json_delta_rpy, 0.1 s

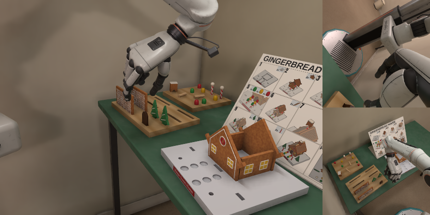R 510 -197 937, 12 42 -90, -96 28 0, 45, tips 21 20 177, 22 110 178, 9 62 106, -14 57 94, -31 55 85. Base. Camera -33 -681 1181, 74 55 -37, 61 -80 3

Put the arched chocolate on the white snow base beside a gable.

{"arm": {"position": {"x": 3.4, "y": 1.8, "z": -1.6}, "rotation": {"roll": 0.3, "pitch": -0.7, "yaw": -5.6}, "grip": 0.24, "thumb": {"thumb_x": 0.1, "thumb_y": 2.7, "thumb_z": 0.0}, "index": {"index_x": 0.0, "index_y": -3.6, "index_z": 0.0}}}
